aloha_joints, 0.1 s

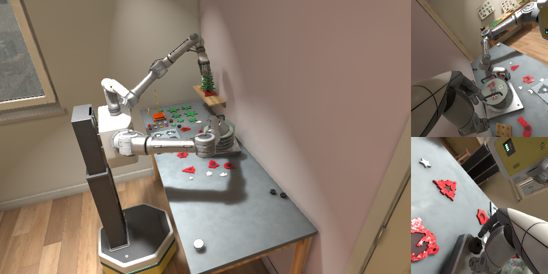R joints 82 46 -79 97 132 -68 -111, 564 -39 861, 13 35 -93, -94 35 0, 27, tips 14 21 134, 16 81 135, 7 47 80, -11 43 71. L joints 104 57 -55 48 124 -108 -54, 687 306 1258, 1 0 -100, -4 100 0, 38, tips 14 -24 134, 25 -78 136, 7 -78 136, -11 -78 131. Torso joints 633. Base. Camera 103 -1409 1845, 27 81 -52, 94 -34 -3
[1.818, 0.994, -0.966, 0.845, 2.172, -1.880, -0.942, 0.36, 0.014, -0.024, 0.134, 0.025, -0.078, 0.136, 0.007, -0.078, 0.136, -0.011, -0.078, 0.131, 1.435, 0.809, -1.378, 1.695, 2.304, -1.192, -1.938, 0.26, 0.014, 0.021, 0.134, 0.016, 0.081, 0.135, 0.007, 0.047, 0.080, -0.011, 0.043, 0.071, 0.633, 0.000, 0.000, 0.000]

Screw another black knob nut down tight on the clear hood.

[1.818, 0.995, -0.966, 0.846, 2.172, -1.879, -0.941, 0.37, 0.014, -0.024, 0.134, 0.025, -0.078, 0.136, 0.007, -0.077, 0.135, -0.011, -0.078, 0.131, 1.442, 0.815, -1.370, 1.699, 2.310, -1.199, -1.931, 0.26, 0.014, 0.021, 0.134, 0.016, 0.081, 0.135, 0.007, 0.047, 0.080, -0.011, 0.044, 0.071, 0.633, 0.000, 0.000, 0.000]
